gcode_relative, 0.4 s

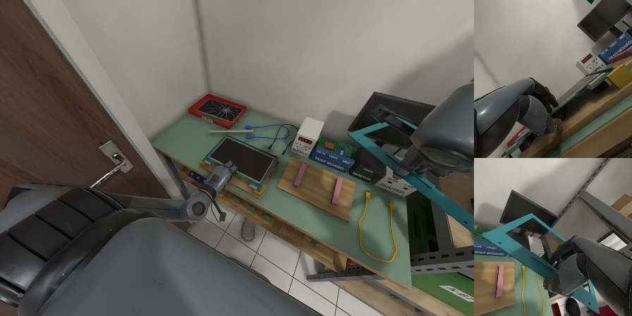R 462 -211 317, 13 -12 -99, 74 -65 17, 27, tips 17 26 123, 26 69 125, 6 70 124, -14 43 57. L 434 222 41, 72 1 -69, -69 7 -72, 24, tips 16 -28 124, 25 -69 125, 6 -67 125, -13 -40 67. Base. Camera 118 35 604, 56 28 -78, 46 -89 0

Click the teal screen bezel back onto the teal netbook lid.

T1 G91 G1 X0.0 Y0.0 Z0.0 A0.0 B0.0 C0.0 S11.9
T2 G91 G1 X-13.4 Y1.1 Z39.6 A0.0 B0.0 C0.0 S21.6
T2 M100 (middle) 0.0 0.5 -1.0
